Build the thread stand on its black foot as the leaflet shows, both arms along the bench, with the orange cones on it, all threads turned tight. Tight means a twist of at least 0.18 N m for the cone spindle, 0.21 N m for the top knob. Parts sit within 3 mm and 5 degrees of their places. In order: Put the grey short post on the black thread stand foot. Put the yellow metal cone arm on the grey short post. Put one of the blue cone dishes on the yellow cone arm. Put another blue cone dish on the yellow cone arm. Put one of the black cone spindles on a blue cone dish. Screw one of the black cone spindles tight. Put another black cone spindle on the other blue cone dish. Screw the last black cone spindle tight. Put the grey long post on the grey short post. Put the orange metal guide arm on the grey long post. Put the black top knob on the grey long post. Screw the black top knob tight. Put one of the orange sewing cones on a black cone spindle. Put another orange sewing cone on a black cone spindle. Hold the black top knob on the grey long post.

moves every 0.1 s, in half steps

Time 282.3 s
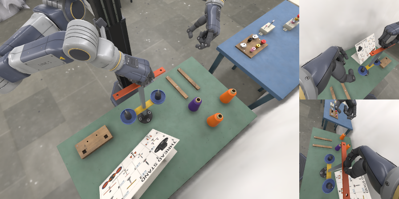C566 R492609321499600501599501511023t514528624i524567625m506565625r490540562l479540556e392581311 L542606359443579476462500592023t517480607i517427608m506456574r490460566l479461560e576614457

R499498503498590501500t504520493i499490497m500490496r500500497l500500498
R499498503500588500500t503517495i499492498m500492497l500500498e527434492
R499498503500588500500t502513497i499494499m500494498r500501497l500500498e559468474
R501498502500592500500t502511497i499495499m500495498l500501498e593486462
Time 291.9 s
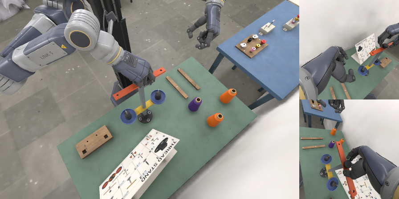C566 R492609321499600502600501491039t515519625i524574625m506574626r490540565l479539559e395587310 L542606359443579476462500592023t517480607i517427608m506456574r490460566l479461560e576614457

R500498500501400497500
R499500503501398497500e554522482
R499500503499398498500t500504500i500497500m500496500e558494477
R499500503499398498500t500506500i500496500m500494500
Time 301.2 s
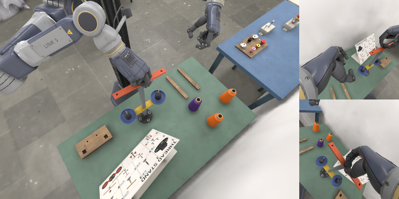C566 R492610321500600502584501446023t514528624i524566625m506566625r490543556l478542551e398580308 L542606359443579476462500592023t517480607i517427608m506456574r490460566l479461560e576614457

hold
R496496502500508500500
R496496502500516500500
R499496503498520501500
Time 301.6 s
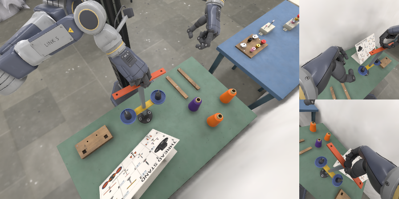C566 R491610321500600502580501440023t513528624i524566625m506567625r490543556l478542551e399579308 L542606359443579476462500592023t517480607i517427608m506456574r490460566l479461560e576614457

R499496503498518501500e515472494
R498496501500512500500
hold
Rt512536483i496480492
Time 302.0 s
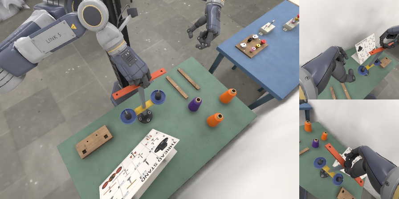C566 R492610321500600501576501435023t513528624i524566625m506567625r490543556l478542551e400576307 L542606359443579476462500592023t517480607i517427608m506456574r490460566l479461560e576614457

hold
Rt509528489i497485495m500486494
Rt503510498i500495499m500495499
Rt500499500i501501500m500501500
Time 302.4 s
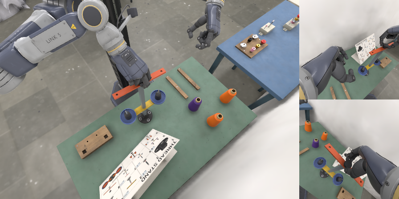C566 R492610321500600501576501435025t513527624i524566625m506567626r490543556l478542551e400576307 L542606359443579476462500592023t517480607i517427608m506456574r490460566l479461560e576614457

Rt500498500i501502500m500502500
R497496504501502502500t500498500i500503500m500503500
R497498504t500497500i500504500m500504500
R498500501502494499500t501493500i500507500m500506500r500498504l501498503
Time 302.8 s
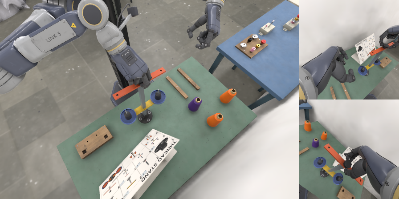C566 R491609321500600502576502435032t513524624i524571625m506571626r490543556l478542551e401575307 L542606359443579476462500592023t517480607i517427608m506456574r490460566l479461560e576614457

R498500501501460497500t502495500i500505500m500504500r500499504l500499503e467528514
R496500502501424497500t502504500i499497500m500496499r500498509l501498508
R496498502501410497500t501513500i499488500m500487499r500499507e473558517
R497498499500408496500i500488500m500488500
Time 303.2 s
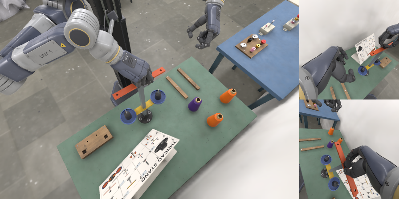C566 R491609321500600503599501485026t515526625i524567626m506567626r490540565l479539559e394585310 L542606359443579476462500592023t517480607i517427608m506456574r490460566l479461560e576614457

R500500500498432496500t501503499i500500499m500500499l500500501
R501500502499470498500t501518493i499495497m500495496r500500498l500500498
Rt502532486i498488495m500489493r500500497
Rt502534485i498482494m500484493r500500497l501500497
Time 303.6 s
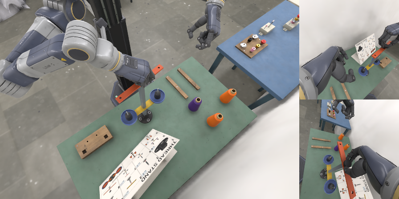C566 R492610321500600503600499507023t517530623i524569625m506567624r490540563l479539558e395591310 L542606359443579476462500592023t517480607i517427608m506456574r490460566l479461560e576614457

Rt502533486i497480494m499482493r500500497
R497498504r500500497l501501498
R499498503500502500500t502534485r500500497l501500498
Rr500500497l500500498
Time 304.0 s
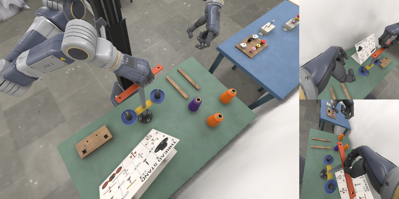C566 R492609321501600503600499506022t516529624i523568625m505566625r490540560l479540555e395591311 L542606359443579476462500592023t517480607i517427608m506456574r490460566l479461560e576614457

hold
Rr500501497l500500498
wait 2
Rt502534485r500501499l500501499
hold
R499500503
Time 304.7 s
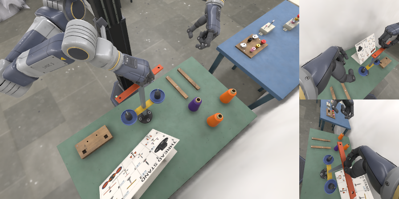C566 R492610321501600503600499506022t515529624i523567625m505566625r490542557l478541552e395590310 L542606359443579476462500592023t517480607i517427608m506456574r490460566l479461560e576614457

Rr499501499l500501499
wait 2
R498500501498510501500
R498500501498522501500
R497500504500526500500e492482502
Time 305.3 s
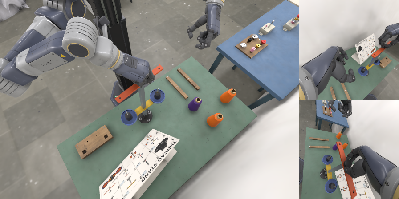C566 R492610321500600502600500497022t514529624i523567625m505566625r489542556l478541551e395589311 L542606359443579476462500592023t517480607i517427608m506456574r490460566l479461560e576614457

R497500504500526500500
R498500501500526500500
R498500501500526500500
R498500501501526502500
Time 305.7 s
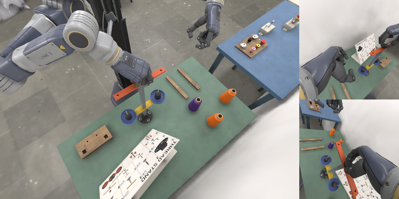C566 R492610321501600502597500477022t513529624i523567625m505566625r489542556l478541551e393586311 L542606359443579476462500592023t517480607i517427608m506456574r490460566l479461560e576614457

R498500501501524502500
R498500501500514500500
hold
hold
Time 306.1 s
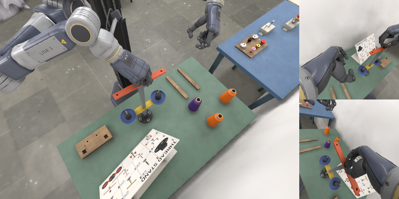C566 R492610321501600503594500467022t510529623i524566625m505567625r489542556l478541551e394584310 L542606359443579476462500592023t517480607i517427608m506456574r490460566l479461560e576614457

R498500501498512501500t509534485m501482492r500501500e505482497
R498500501498522501500
R499500503500516500500
hold
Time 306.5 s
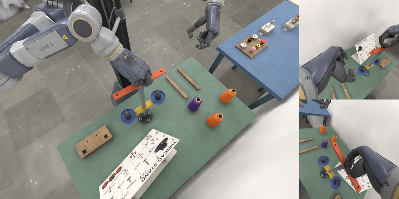C566 R492610321501600502591500458022t509530623i524565625m507568625r490543556l478541551e395581310 L542606359443579476462500592023t517480607i517427608m506456574r490460566l479461560e576614457

Rt512535485
hold
R498500501500504500500
R498500501501514502500t513535485
R498500501501522502500
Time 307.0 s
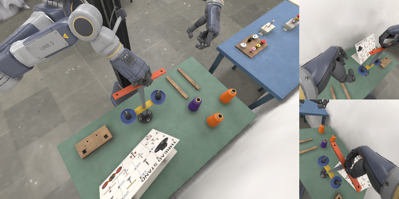C566 R492610321501600503589501454022t509530623i524565625m507568625r490543556l478541551e395580309 L542606359443579476462500592023t517480607i517427608m506456574r490460566l479461560e576614457

R498500501500516500500t515535484m498481491
hold
hold
Rt513527490i497487496m499485494
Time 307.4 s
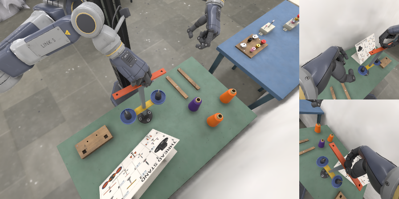C566 R492610321501600503586501448022t509529623i524565625m507568625r490543556l478541551e396579309 L542606359443579476462500592023t517480607i517427608m506456574r490460566l479461560e576614457

Rt504510498i499496499m500495499
Rt500499500i500501500m500501500
R498500501498504501500t500498500i500502500m500502500
Rt501497500i500503500m500503500
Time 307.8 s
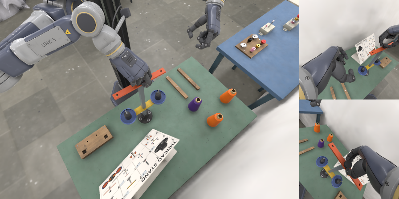C566 R492610321501600502585501447027t508527623i525568625m507570625r490543556l478541551e396578309 L542606359443579476462500592023t517480607i517427608m506456574r490460566l479461560e576614457

Rt501497500i500504500m500504500
Rt504494500i499505500m500503500r500498503l500500503
Rt505496500i499503500m499500500r500498506l500499503
R497496504498500501500i499500500r500499504l501498506
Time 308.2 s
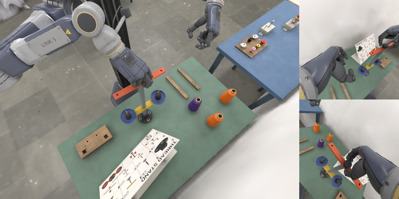C566 R492610321500600502585501447036t512522624i524572625m507573625r490541559l478541553e397578309 L542606359443579476462500592023t517480607i517427608m506456574r490460566l479461560e576614457

R497496504496498502500t503504501i500497500m500496500r500499507l501498506
Rt502504501i500496500m500495500
R499498503i500496500
Ri500499500m500499500
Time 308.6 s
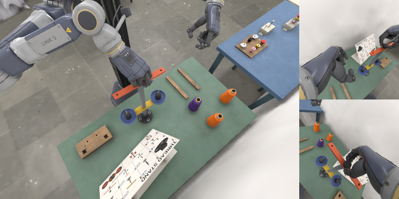C566 R492609321499600500585501448028t515525625i524568625m506568625r490540566l478539559e397577309 L542606359443579476462500592023t517480607i517427608m506456574r490460566l479461560e576614457

Rt501510498i499496500m500496499r500500499
Rt502523493i499490497m499490496r500500497l501500498
Rt503531488i498485496m499485494
R498498501500496500500t503526491i498487496m499487495r500500497l501501497
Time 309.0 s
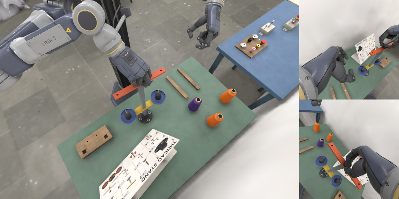C566 R492609321499600501585501448023t515529624i524567625m506567625r490540563l479539558e397577309 L542606359443579476462500592023t517480607i517427608m506456574r490460566l479461560e576614457

R498498501500492500500t503524492i498487496m500487495r500500497
R499498503500490500500t502522493m500488496l501500498
R499498503500492500500t502519494i499490497m500490496r500500497l500500498
Rt501516495i499492498m500492497l500500498
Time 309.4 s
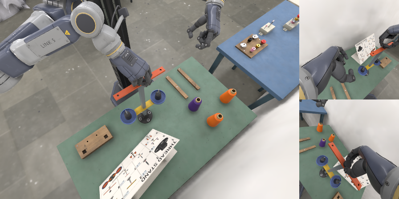C566 R492609321499600501588501453024t515528624i523567625m506566625r490540560l479540555e396578309 L542606359443579476462500592023t517480607i517427608m506456574r490460566l479461560e576614457

R498498501499498498500t501513497i499493499m500494498r500501497l500500498
Rt500511497i499494499l500501498
R499498503500500500500t500510497m500494498r500501498l500501498
Rt500509498m500495499r500501498
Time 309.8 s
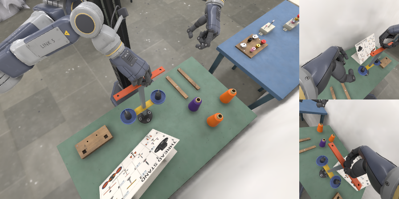C566 R492609321500600500589500454025t515527624i523567625m506567625r490541557l478541552e396579309 L542606359443579476462500592023t517480607i517427608m506456574r490460566l479461560e576614457

Ri500495499l500501499
Rr500501499l500501499 Li499499501m500500501
Rr500502499 Lt501504507i499493509m500500510
Lt501514515i501481516m499489531
Lt502525516i505473514m499460547
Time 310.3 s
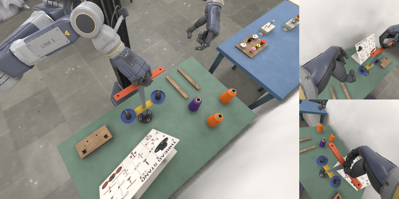C566 R492609321500600500589500454025t515527624i524567625m506567625r490543556l478542551e396579309 L542606359443579476462500592028t517482611i516422615m506457581r490460566l479461560e576614457

Lt498527508i507477506m500447539
Lt498518501i504491501m501456518
Lt497508499i503497499m501474502
Lm501487499
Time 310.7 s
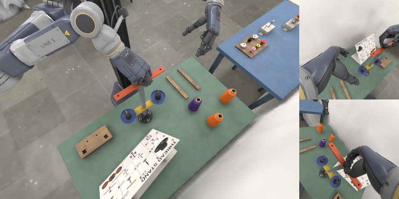C566 R492609321500600500589500454025t515527624i524567625m506567625r490543556l478542551e396579309 L542606359443579476462500592096t516511623i522396625m506401626r490460566l479461560e576614457

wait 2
Rt500505499i499498499m500498499 Lt500501500m500499500
Rt500501500i500499500m500499500
Rt500499500i500501500m500501500
Rt500497500i500503500m500503500
Rt500496500i500504500m500504500
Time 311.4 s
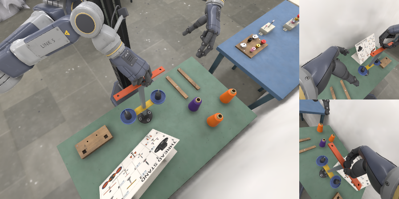C566 R492609321500600500589500454027t515525625i524568626m506568626r490543556l478542551e396579309 L542606359443579476462500592096t515513623i523394624m506394625r490460566l479461560e576614457

Rt500493500i500507500m500507500r500499502l500499501
Rt500492500i500507500m500508500r500498504l500499504
Rr500497505l501497504
Rt500497500r500499506l501499505
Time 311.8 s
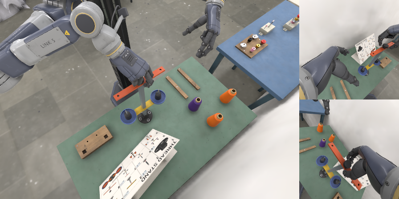C566 R492609321500600500589500454043t515518624i524576626m506576626r490541559l478541553e396579309 L542606359443579476462500592096t515512623i523394624m506394625r490460566l479461560e576614457

hold
Rr500500503l500500503
Rr500500502
Rr500500502l500500502
hold
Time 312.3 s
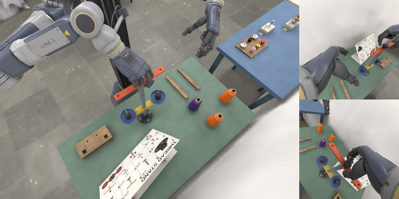C566 R492609321500600500589500454046t515516624i524577625m506578626r490541565l478539559e396579309 L542606359443579476462500592096t515512623i523394624m506394625r490460566l479461560e576614457

R496494502e496490502
R496486502
R499482503e507498496
Rr500499501e517520493
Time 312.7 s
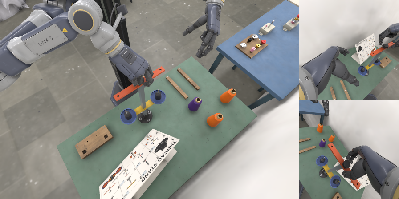C566 R492607322500600500589500454046t515516624i524577625m506578626r490541565l478539559e396577309 L542606359443579476462500592096t515512623i523394624m506394625r490460566l479461560e576614457

Re518536492
R498496501t500496500i500504500m501504500e517536493
R498472501t500488500i500513500m501512500e518510492
R498446501t500484500i500516500m500516500e518472492
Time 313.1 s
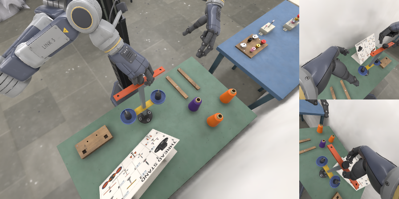C566 R492605321500600501589500454051t515514625i524579626m506580626r490540566l478539559e400583307 L542606359443579476462500592096t515512623i523394624m506394625r490460566l479461560e576614457

R497432504i500512500
R499426503
R499424503
R499424503
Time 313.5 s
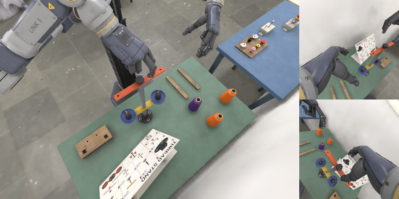C566 R492588321500600500589500454080t515499625i524594626m506594626r490540566l478539559e404573306 L542606359443579476462500592096t515512623i523394624m506394625r490460566l479461560e576614457

R499442503
R498466501
R498484501e510496497
Re509508495
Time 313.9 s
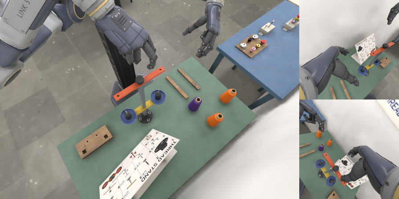C566 R492579321500600500589500454080t515499624i524594626m506594626r490540566l478539559e407568306 L542606359443579476462500592096t515512623i523394624m506394625r490460566l479461560e576614457

hold
hold
hold
Re515514494
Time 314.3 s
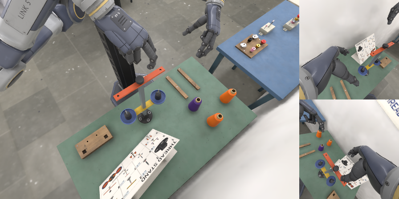C566 R492579321500600500589500454080t515499624i524594626m506594626r490540566l478539559e407569305 L542606359443579476462500592096t515512623i523394624m506394625r490460566l479461560e576614457

Re532534487
R498500501e533534489
Re516514496
hold
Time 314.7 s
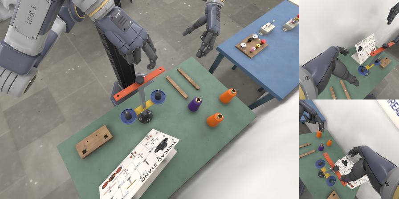C566 R492579321500600501589500454080t515499624i524594626m506594626r490540566l478539559e413574303 L542606359443579476462500592096t515512623i523394624m506394625r490460566l479461560e576614457

hold
hold
hold
B500501500
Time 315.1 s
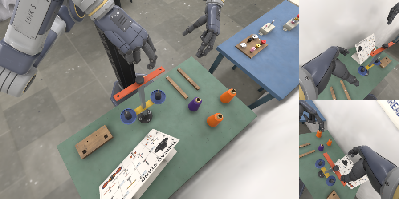C566 R492579321500600500589500454080t515499624i524594626m506594626r490540566l478539559e413574303 L542606359443579476462500592096t515512623i523394624m506394625r490460566l479461560e576614457

B500507500
B500517500
B500529500
B500540500
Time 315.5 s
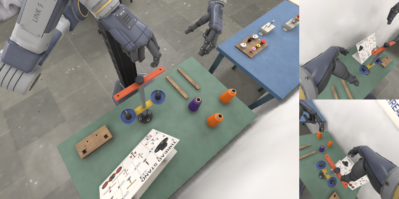C566 R496579324500600501589500454080t515499624i524594626m506594626r490540566l478539559e418574308 L546605363443579477462500592096t515512623i523394624m506394625r490460566l479461560e581614462

B501548500
B501554500
B500558500
B500558500
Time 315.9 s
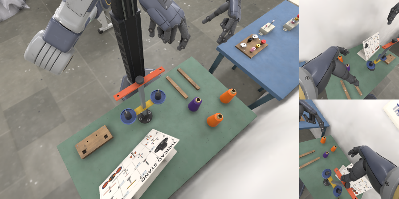C566 R517579340500600500589501454080t515499624i524594626m506594626r490540566l478539559e437574322 L567606378443578476462500592096t515512623i523394624m506394625r490460566l479461560e600614476

B501555500
B501551500
B500544500
B500535500
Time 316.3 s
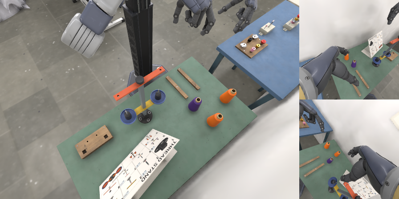C566 R535579354499600500589501454080t515499624i524594626m506594626r490540566l478539559e455574336 L585606393443578476462500592096t515512623i523394624m506394625r490460566l479461560e618614490

B500524501
B500512500
hold
hold
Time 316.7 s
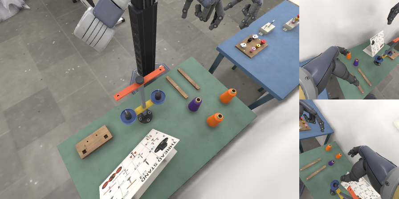C566 R540579358499600500589501454080t515499624i524594626m506594626r490540566l478539559e460574340 L591606397443578476462500592096t515512623i523394624m506394625r490460566l479461560e624614493

hold
hold
hold
hold
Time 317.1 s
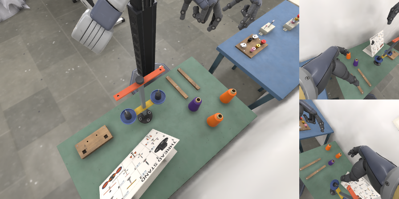C566 R539579358500600500589500454080t515499624i524594626m506594626r490540566l478539559e460574340 L590606396443579476462500592096t515512623i523394624m506394625r490460566l479461560e623614494

hold
hold
R496502500
R503508501501502497500e494502501
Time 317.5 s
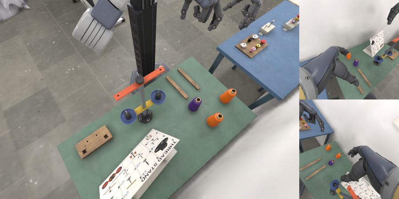C566 R540579358500600500589500454080t515499624i524594626m506594626r490540566l478539559e460574340 L590606396443579476462500592096t515512623i523394624m506394625r490460566l479461560e624614494

R513520499503506496500e489504501
R525542500505512493500e486508503
R536560499508516489500e491526500
R545576494508520486500
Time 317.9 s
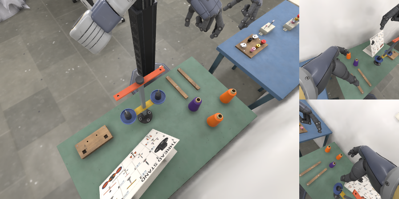C566 R545588357505600504584498446080t515499624i524594626m506594626r490540566l478539559e458576341 L590606396443579476462500592096t515512623i523394624m506394625r490460566l479461560e624614494

R551588493509522484500
R553592493508522482500e523582504
R554590495508524482500
R555590497511524483500
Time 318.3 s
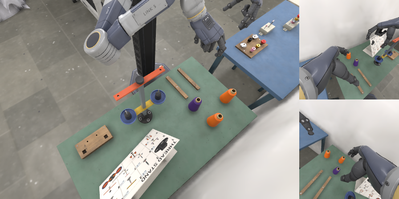C566 R556606356517598509575493434080t515499624i524594626m506594626r490540566l478539559e462593341 L590606396443579476462500592096t515512623i523394624m506394625r490460566l479461560e623614494

R554592495511524483500
R554592495509524484500e522574520
R554592495508524482500e524570523
R553592493508524482500e524572530
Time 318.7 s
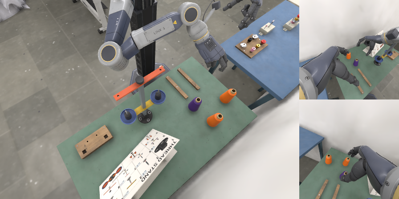C566 R571629354533594513559490420080t515499624i524594626m506594626r490540566l478539559e467609345 L590606396443579476462500592096t515512623i523394624m506394625r490460566l479461560e624614494

R553592493509524484500e526574536
R553592493509524484500e529570541
R554594495509524484500e529568545
R554594495511524483500e533562548
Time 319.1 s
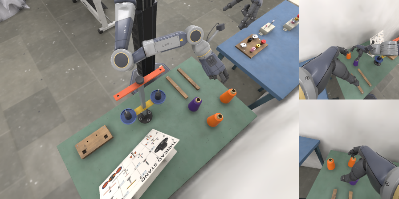C566 R584649353546588513543491410080t515499624i524594626m506594626r490540566l478539559e474624354 L590606396443579476462500592096t515512623i523394624m506394625r490460566l479461560e624614494

R553594493511526483500e534556550
R553594493508526482500e539550550
R554594495508524482500e545544548
R553594493509524484500e551536547
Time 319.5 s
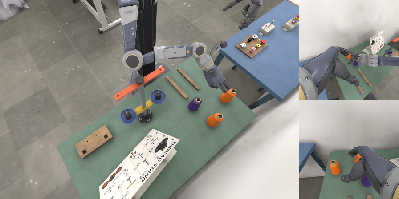C566 R598670352559580510525494403080t515499624i524594626m506594626r490540566l478539559e482635364 L590606396443579476462500592096t515512623i523394624m506394625r490460566l479461560e624614494

R552592494509526484500e556524544
R545584496510524485500e557514537
R538572495507518487500e555506529
R526550497504514491500e543502520
